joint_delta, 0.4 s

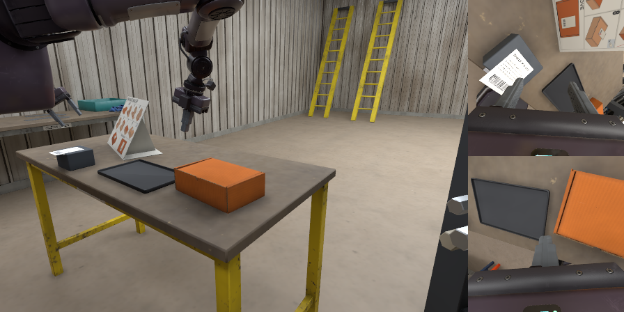R joints 104 49 -111 100 -63 20 -39, 498 -156 1012, -1 34 -94, 5 -94 -34, 0. L joints 93 90 -98 94 -62 20 -41, 477 450 1012, 34 -38 -86, 57 -65 51, 75. Torso joints 793. Base. Camera -227 -755 1181, 83 48 -28, 49 -87 -2

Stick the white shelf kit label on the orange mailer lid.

R497500497489502505491501 L500492500500500495507500 B463531572
